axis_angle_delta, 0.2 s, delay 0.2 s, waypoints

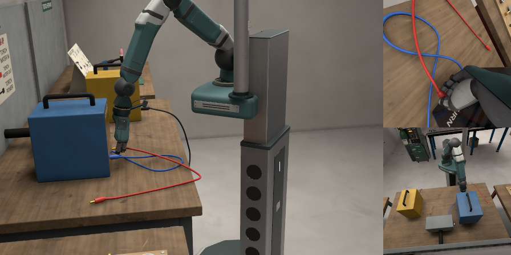R 355 355 910, 48 -33 -81, -43 72 -54, 11, tips 15 35 124, 23 59 125, 5 62 125. Base. Camera -632 1584 1507, 46 -83 -32, -88 -47 -3

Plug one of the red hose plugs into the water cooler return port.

position: 0.2 0.1 -0.2; rotation: 0.78 -0.39 -0.49 4.7; gripper: 0.0; thumb: 0.3 2.9 -1.3; index: -0.3 -2.0 -0.9; middle: -0.1 -1.0 -0.4
base: 0.0 0.0 0.0
